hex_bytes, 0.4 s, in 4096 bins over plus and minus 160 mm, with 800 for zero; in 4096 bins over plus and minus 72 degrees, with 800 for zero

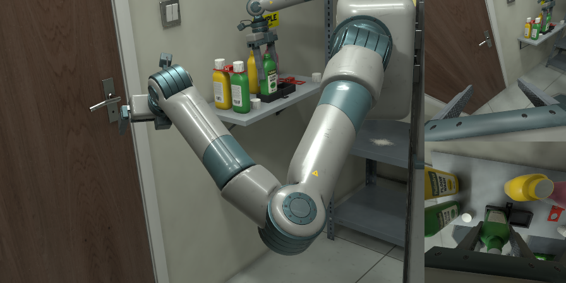R 167 580 2056, 12 98 -13, 70 1 71, 68. L -183 441 1204, -30 58 76, 95 11 29, 128. Base. Camera 682, -3 38 93, 100 9 0

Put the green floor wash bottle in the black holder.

7F980680D7FC7FE7FD48C800800800800800800000800800800
